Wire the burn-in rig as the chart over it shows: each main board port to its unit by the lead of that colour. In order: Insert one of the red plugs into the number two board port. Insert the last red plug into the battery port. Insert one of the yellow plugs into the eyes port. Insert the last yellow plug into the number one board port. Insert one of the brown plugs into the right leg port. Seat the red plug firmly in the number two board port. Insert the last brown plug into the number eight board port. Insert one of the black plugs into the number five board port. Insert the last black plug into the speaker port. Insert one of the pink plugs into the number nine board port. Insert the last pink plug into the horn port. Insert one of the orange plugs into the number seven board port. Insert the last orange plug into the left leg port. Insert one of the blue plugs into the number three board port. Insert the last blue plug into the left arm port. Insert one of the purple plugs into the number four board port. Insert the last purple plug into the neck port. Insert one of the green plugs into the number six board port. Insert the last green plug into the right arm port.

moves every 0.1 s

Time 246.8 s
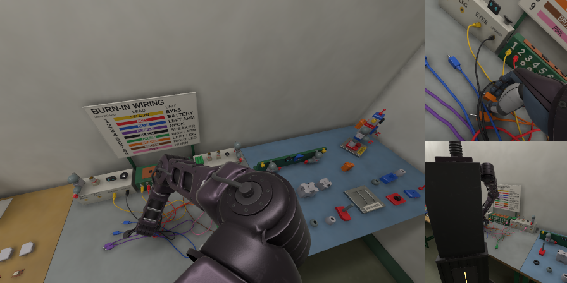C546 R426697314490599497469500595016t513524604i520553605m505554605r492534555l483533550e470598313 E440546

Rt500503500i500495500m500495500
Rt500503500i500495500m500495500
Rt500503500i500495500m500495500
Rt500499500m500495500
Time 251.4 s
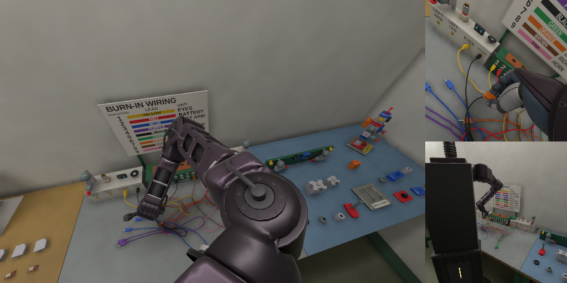C546 R438672317492599489479509597007t514527605i520547606m506547605r491536547l482535543e480579331 E440546

R516500507482523497500
R518500508481526498500
R520500508482527499500
R521500508485528501500
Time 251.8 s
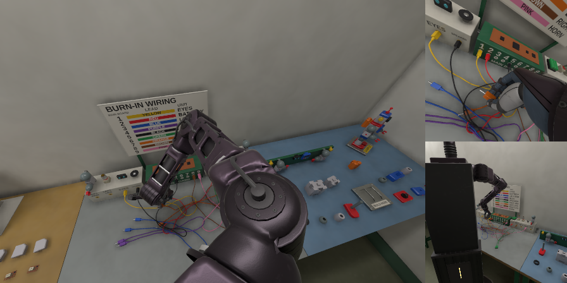C546 R444672320486594469513533594007t514527605i520547606m506547605r491536547l482535543e488578336 E440546

R522500508487529502500
R523500507489530502500
R523500506491530502500
R524500506494531502500e523499505
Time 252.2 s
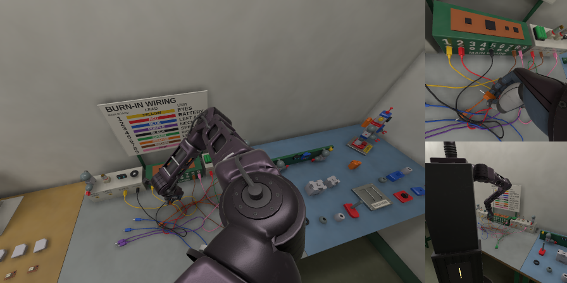C546 R453672323469589465547546576007t514527605i520547606m506547605r491536547l482535543e499578339 E440546

R524499506497532502500e521498504
R525500506499532500500
R524502505501532497500
R523505505503531494500
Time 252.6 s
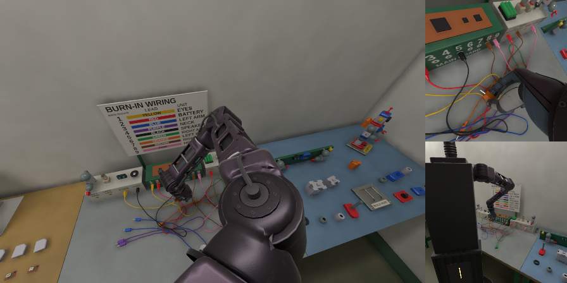C546 R462673326458589481575546548007t514527605i520547606m506547605r491536547l482535543e506578340 E440546

R523508506504530491500t501514495
R523512507505527486500t501516495
R521517508505525482500
R516521512504519482500t502518494i498491496m498492496
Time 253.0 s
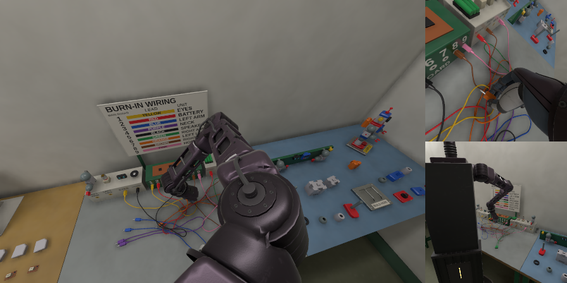C546 R471678330472596499594527520007t513527605i520547606m506547605r491536547l482535543e504582338 E440546

R510521515503514486500t502518493i498490496
R505514512502508491500
Rm500492496
R500500500t501514495i498491496m501494497
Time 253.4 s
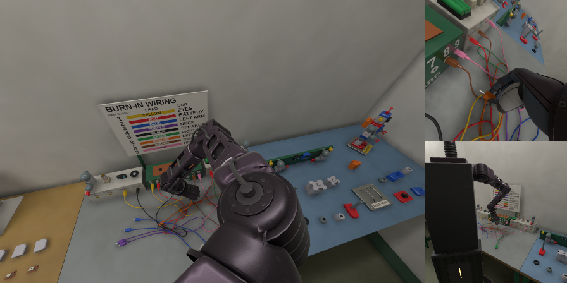C546 R473683334483598503598517511006t514529604i521547606m504546605r491536547l482535543e499586335 E440546

Rt501511497i498492497m501495498
hold
R500500499
hold
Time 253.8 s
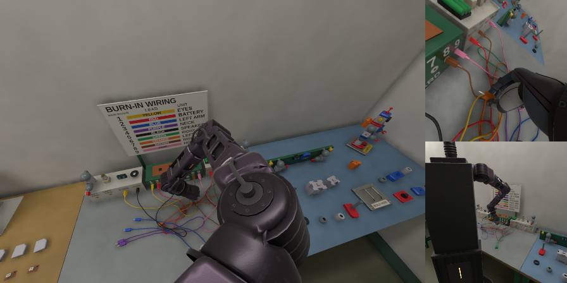C546 R473683334483598504598517511007t514528605i521547606m505547605r491536547l482535543e499586335 E440546

R498500509500499500500
R495500522501498501500
R492500532501497501500
R492501534501497500500
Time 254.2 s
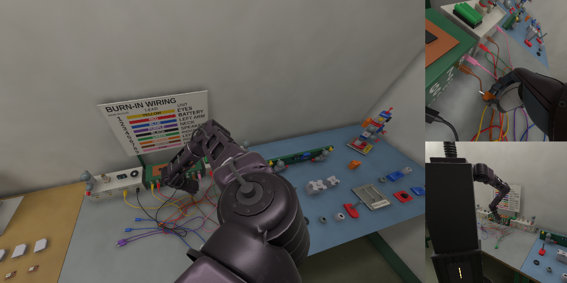C546 R472684341482598504598517513007t514528605i521547606m505547605r491536547l482535543e499586335 E440546

R492500530501497500500t500513495
R494500524t501515495i498492497m499494497
R496499515t501516494i497491496m499493496
Rt500513496i498492497m500494497
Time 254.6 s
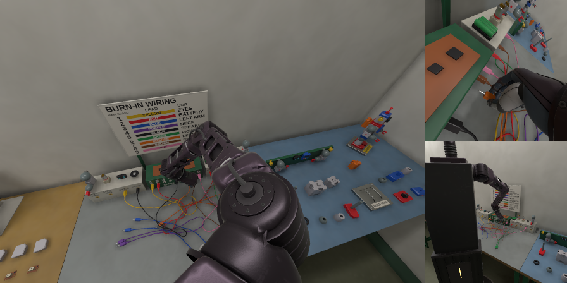C546 R469684351482598504597517516006t513528604i520547605m504547605r491536547l482535543e496587334 E440546

Rt500512496m500495498
hold
hold
R500504502
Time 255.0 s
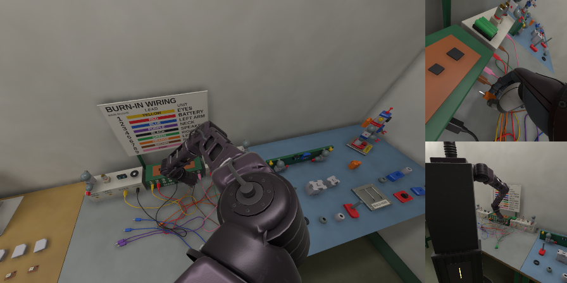C546 R469684351482598504597517516006t513528604i521547605m504547605r491536547l482535543e496587334 E440546

R500507505499500500500
R499508506
R499506505
R499504504
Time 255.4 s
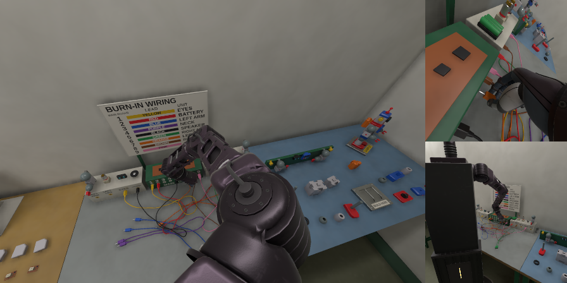C546 R469687354482598503597517515006t513528604i521547605m504547605r491536547l482535543e495590333 E440546

R499501504500500500500
R499499505
R499499504
R498499504
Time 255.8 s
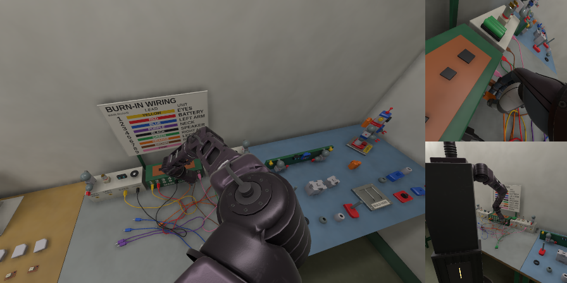C546 R468687356482598502597517515006t513528604i521547606m504547605r491536547l482535543e494590332 E440546

R498499503
R498499503
R498499503t501514496i497491497m501494497
R498499503t502515495i497490496m501493496
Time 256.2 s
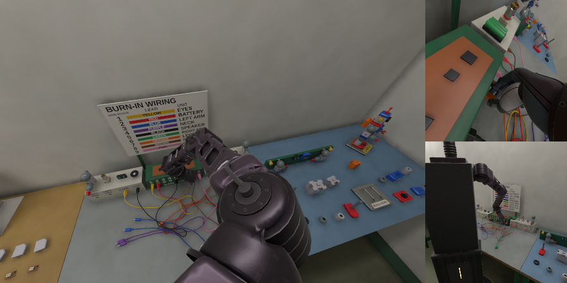C546 R468687357482598502597517515006t513528604i520547606m505547605r491536547l482535543e493591332 E440546

Rt502517494i497489496m500492496
hold
hold
hold
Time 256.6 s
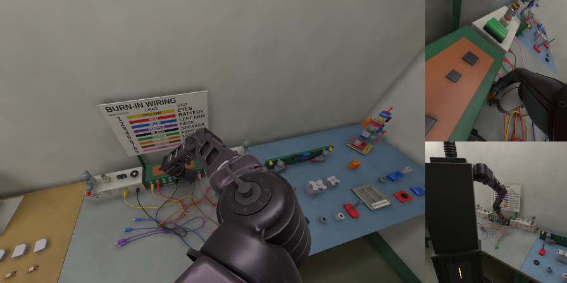C546 R468687357482598502597517515006t513528604i520547606m505547605r491536547l482535543e493591331 E440546

R500499499t503526488i496484492m500487493
Rt505536479i495478488m499482489
R499499501t505537478
R497499503
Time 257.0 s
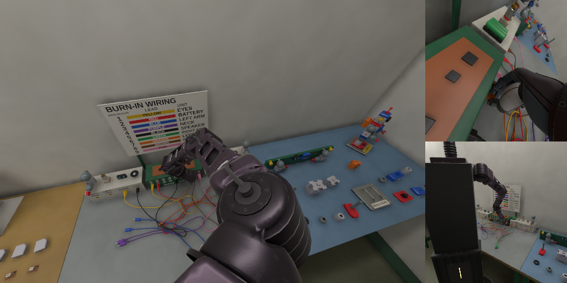C546 R468687357482598502597517515005t513529604i520547606m505547605r491536547l482535543e493591332 E440546

R496499505m498481488
R496499507i495478488
R495500508
R494500508
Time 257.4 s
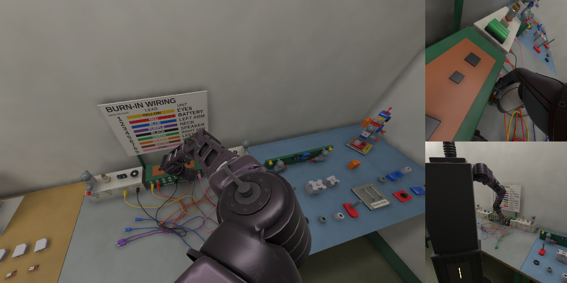C546 R467687359482598502597517515005t512530604i520547606m504547605r491536547l482535543e491592331 E440546

R493499508
R493498508
R495498506
R497497506
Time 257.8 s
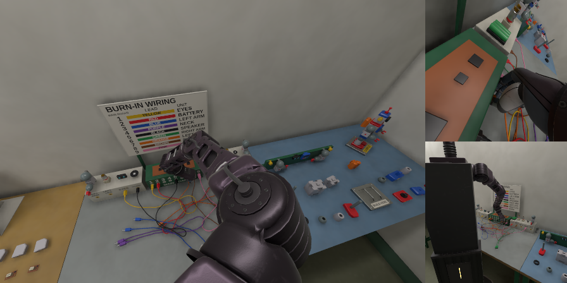C546 R466687360483598502597517515005t512530604i520548606m504547605r491536547l482535543e490592331 E440546

R497499507t506534479i495476487
R498500507
Rt506536477i495478488m500481488
hold
hold
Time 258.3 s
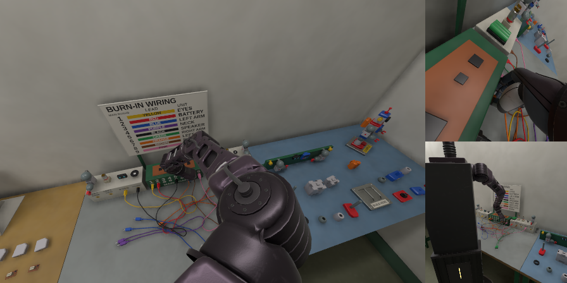C546 R466687360482598502597517515004t512530603i520548606m504547605r491536547l482535543e490593331 E440546

R500500504
R502499501
R502499498
R502500497
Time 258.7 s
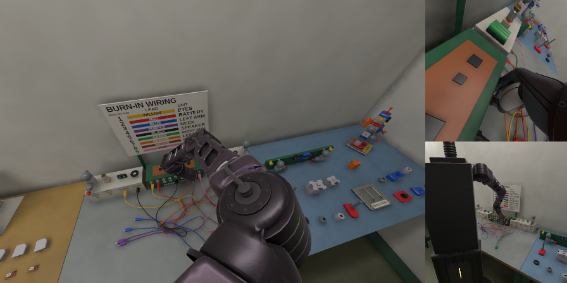C546 R467687359482598502597518515004t512530604i521547606m504547605r491536547l482535543e492592331 E440546

R502499497
R502499497
hold
hold
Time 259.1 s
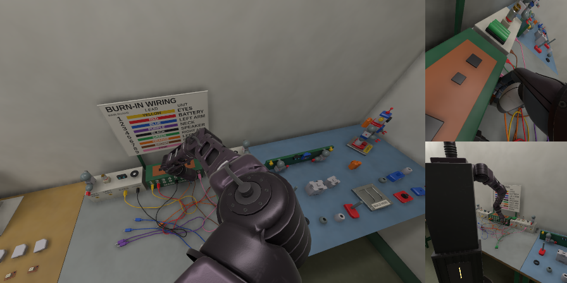C546 R467687358482598503597518515004t513530604i521547606m505547605r491536547l482535543e493591331 E440546

Rt502520492i497489496m500490495
Rt499500500i500499500m500499500
Rt500498500i500502500m500502500
Rt499497500i500504500m499504500
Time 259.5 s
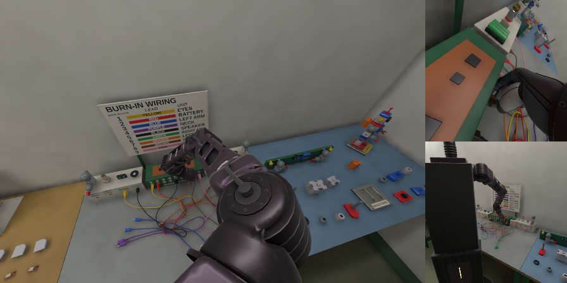C546 R468687358482598503597518515009t513527604i521549606m505548605r491536547l482535543e493591331 E440546

Rt500495499i500508499m500508499r500500501l500500501
Rt499495500i499507499m500509500r500497503l501498502
Rt500497500m501508500r500499504l500498504
Rt500500501i499506500m501507501r500498504l500499503
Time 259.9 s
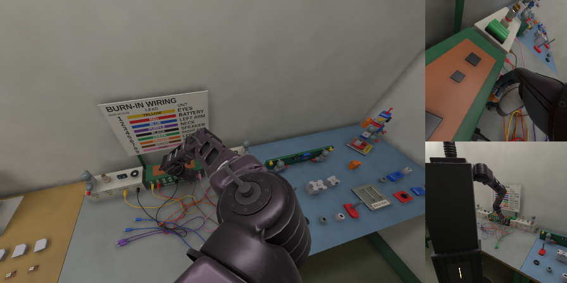C546 R467687358482598503597517515019t513522604i520553604m505554604r491534550l482533546e493591331 E440546

R503498499i500505501r500500505
R504495497i500505501m501506502l500500503
R507488490l500500502
R510479479i500504502r500500502
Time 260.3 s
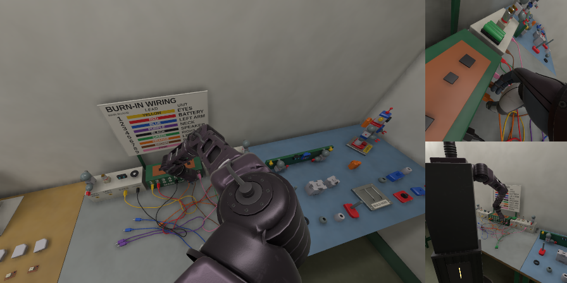C546 R469684356482598503597517515023t513523605i520557605m506560606r491534555l481533548e494589333 E440546

R512472468i500502501m500497500l501500501e522472518
R513471461i500498500m500496500
R512476459
R510481463i500497500m500498500l500500501e510485507
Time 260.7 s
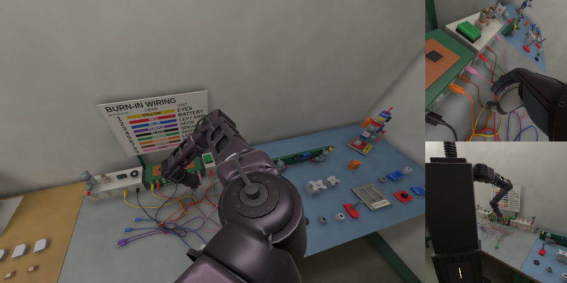C546 R473674342482598503597518516020t513523605i520556606m506556606r492534556l482533549e502580339 E440546

R507488474e502488504
R503494486i500499500
hold
hold
hold
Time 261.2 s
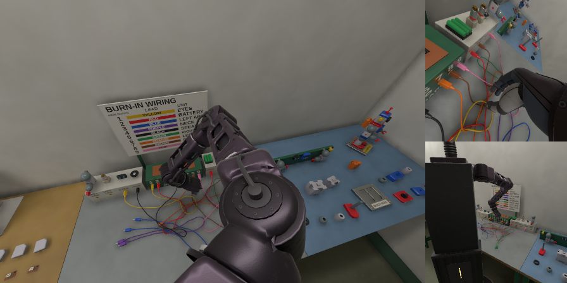C546 R475672337482598503597517515019t513523605i520555606m506555606r492534556l482533550e503577340 E440546

B500501501
B504506505
B512516514
B520528524
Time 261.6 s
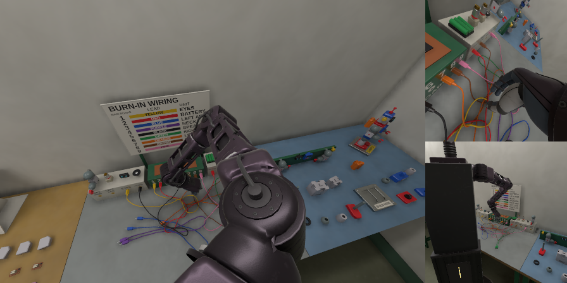C546 R474672336481598503597518515019t513523605i520555606m506555606r492534556l482533550e500577339 E440546

B526539533
B531546539
B534551543
B535552544
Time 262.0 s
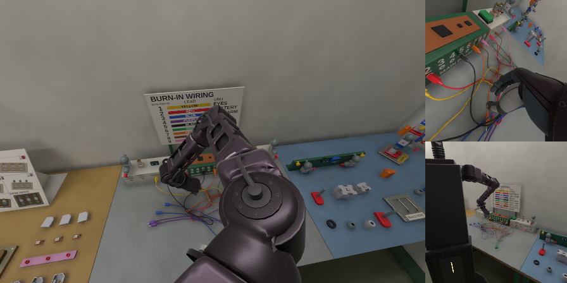C546 R474672336482598503597517515019t513523605i520555606m506555606r492534556l482533550e503577339 E440546

B533550542
B530545538
B524537532
B518526523
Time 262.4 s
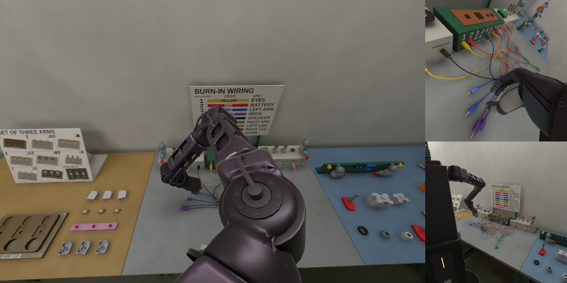C546 R475672337482598503597517515019t513523605i520555606m506555606r492534556l482533550e501577339 E440546

B510514513
hold
hold
hold
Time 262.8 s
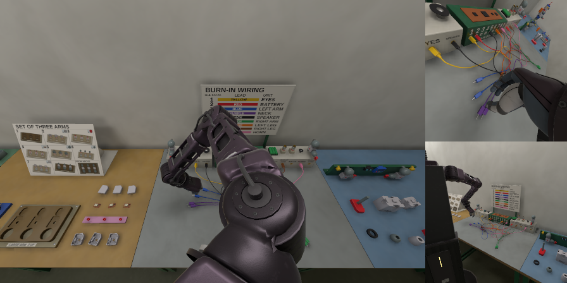C546 R475672337482598503597517515019t513523605i520555606m506555606r492534556l482533550e503577340 E440546

hold
hold
hold
hold
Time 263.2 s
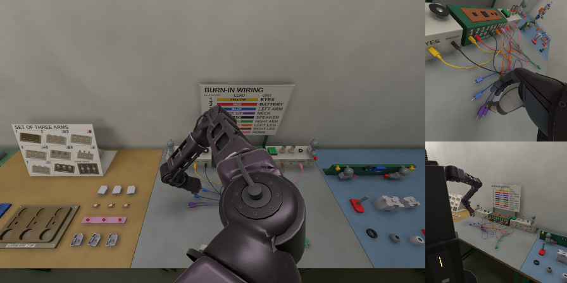C546 R475672337482598503597517515019t513523605i520555606m506555606r492534556l482533550e503577340 E440546

hold
R503499499500509500500
R506499498500518499500
R509500498501528499500
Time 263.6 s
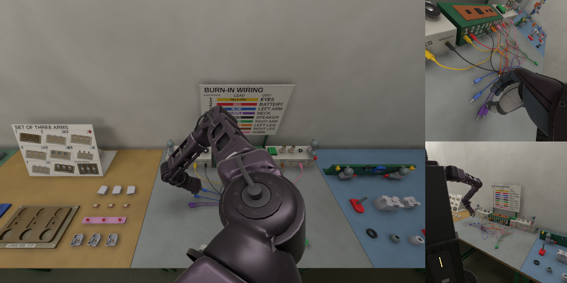C546 R476672337483598504598517505019t513523605i520555606m506555606r492534556l482533550e504577340 E440546

R510500499501533499500
R511500499500535499500
R511500499499535498500
R511499499499536498500
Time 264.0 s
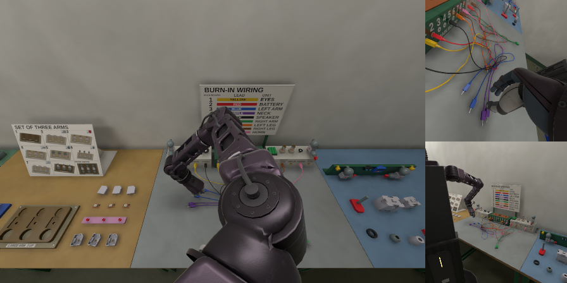C546 R480672337488599511591515461019t513523605i520555606m506555606r492534556l482533550e507578340 E440546

R511499499500536498500
R511499499500536499500
R512500499499536499500
R511500499499536499500
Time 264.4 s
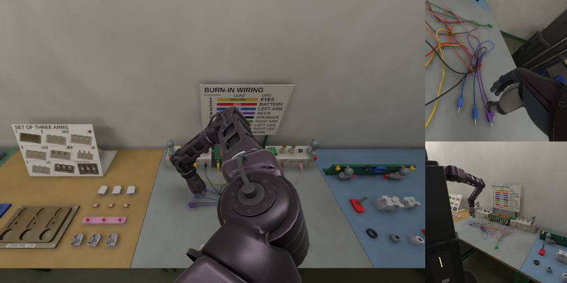C546 R485672337497599515562513422019t513523605i520555606m506555606r492534556l482533550e514578340 E440546

R511500499499535499500
R511499500499535499500
R511499500499536500500
R511499500499536500500e520494500
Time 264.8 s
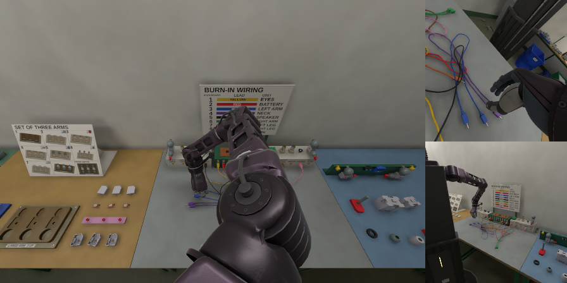C546 R489672337505599513518511402019t513523605i520555606m506555606r492534556l482533550e521577340 E440546

R511500500499536500500
R512500500498535500500
R512500499498535500500
R512499500498535500500
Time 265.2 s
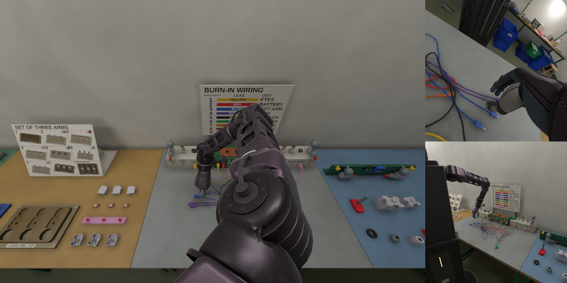C546 R494672337510599507470509405019t513523605i520555606m506555606r492534556l482533550e530575339 E440546

R512499500499536500500
R511499500499536501500
R512499500499536501500
R512499500499535501500
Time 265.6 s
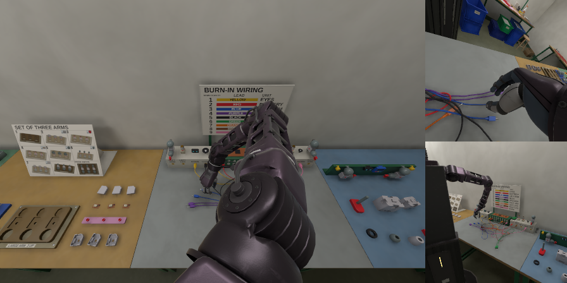C546 R498672337512599500434508426019t513523605i520555606m506555606r492534556l482533550e539572337 E440546

R512499500499535501500
R511500499499535502500
R511500499499535502500
R511500500499533501500
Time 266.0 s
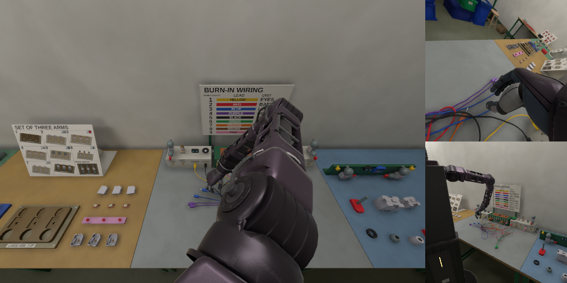C546 R502672337508599494407506465019t513523605i520555606m506555606r492534556l482533550e546568335 E440546

R510500500500529501500
R509500500500527501500
R509500499500525501500
R509500499500524502500
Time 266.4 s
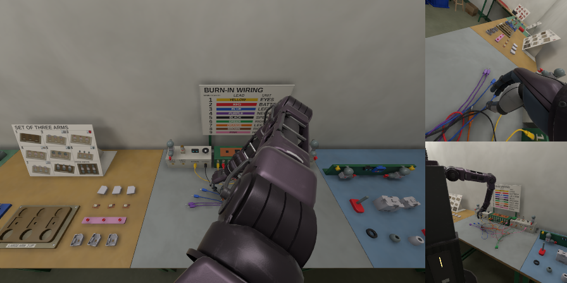C546 R507672337504599490400504507019t513523605i520555606m506555606r492534556l482533550e550566334 E440546

R509501499500525502500
R510502500500529501500
R512502500500532501500
R515503500501534501500
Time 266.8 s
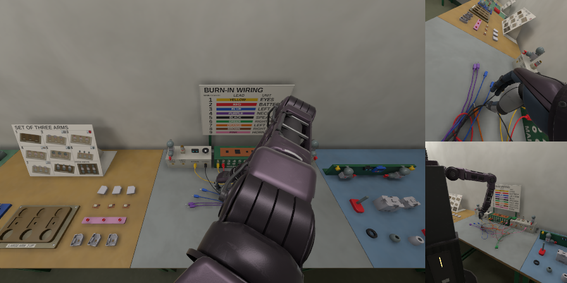C546 R511673337498599489410502543019t513523605i520555606m506555606r492534556l482533550e551565333 E440546

R517504500501536501500
R518507500501536501500
R518511499501535500500
R515517499501530500500e504521493
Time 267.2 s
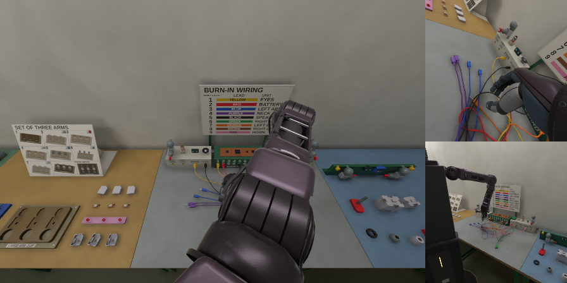C546 R518676337492599493440501580019t513523605i520555606m506555606r492534556l482533550e552569332 E440546

R511519499501522500500
R507514499501513500500
hold
R499501499500501500500
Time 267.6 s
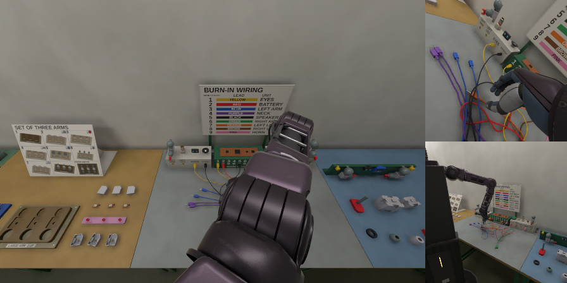C546 R521681337491599496458500591019t513523605i520555606m506555606r492534556l482533550e553575330 E440546

hold
hold
R498505504
R497515509500499500500
R497527512
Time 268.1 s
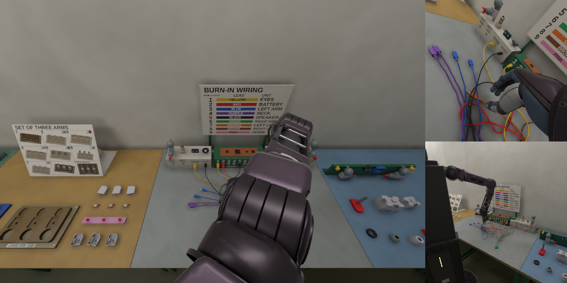C546 R521684339491599496457500590019t513523605i520555606m506555606r492534556l482533550e553577330 E440546

R498536511
R498534508
R499525504500500500500
R499513501
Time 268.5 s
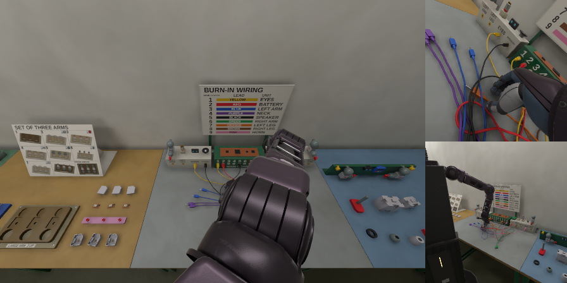C546 R520696342490599495457500590019t513523605i520555606m506555606r492534556l482533550e551588325 E440546

hold
hold
Rt500502500i500498500m500500501
Rt500506500i500494500m500496501
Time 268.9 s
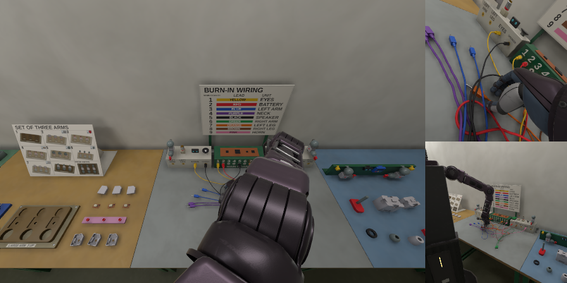C546 R520697343490599495457500590018t513524605i520555606m506554605r492534556l482533550e551589325 E440546

Ri500494500
Rt500506499i500493499m500495500
Rt500506500i500493500m500494500
Rt500505500i500494500
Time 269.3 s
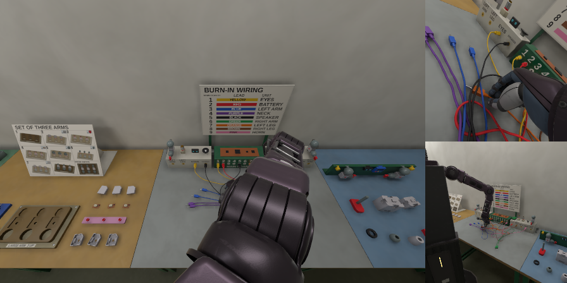C546 R520697343490599496457500590004t513531605i520546606m506549605r492534556l482533550e551589325 E440546

Rt500504500i500494499m500495500
Rt500506500i500493498m499495500
Rm499495500
Rt500508499i499496499m500495500
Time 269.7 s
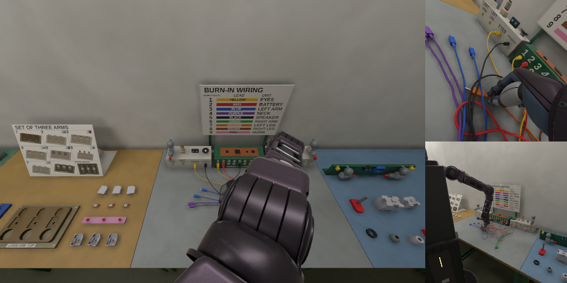C546 R520697343490599496457500590000t513532606i521542605m505544605r492534556l482533550e551589325 E440546

Rt500504499i499499500m500495500
Rm500494500
Rt500512497i498496499m499498499r500500499
Rt501517495i498493497m499496497r500500498l501500498
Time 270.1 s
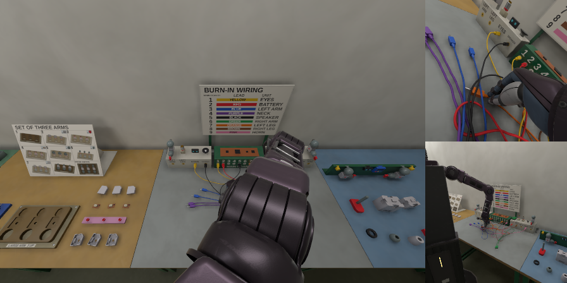C546 R520697343490599496457500590000t513533606i520542605m506542606r492534556l482533550e551589325 E440546

Rt501518495r500500497
R503502499t501515495
R508500502t502516495r500500498l500500498
R513499506t502517494m500494497r500500498
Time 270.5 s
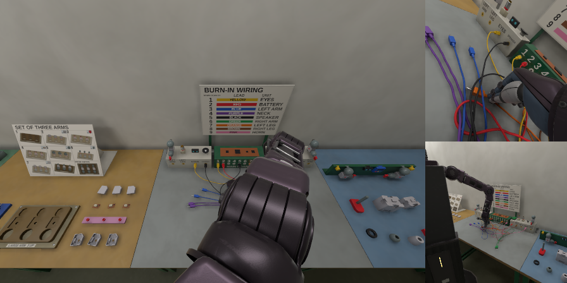C546 R521697343490599495457500590000t512535606i520538604m505543605r492534553l482533548e551589325 E440546

R517499509t502518494i498496498r500500498l500500498
R518499510t502517494r500500498
R519499510t501514496i499497499m499496498r500501498l500501499
R517500509l500501499
